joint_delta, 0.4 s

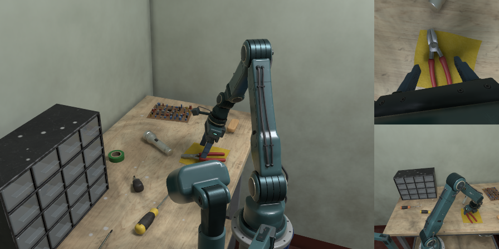R joints 61 28 118 -22 29 -69, 280 -310 46, 31 11 -94, 35 -94 0, 76. Camera -58 804 804, 30 -82 -49, -94 -35 1

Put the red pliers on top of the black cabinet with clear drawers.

R492541504503458485500
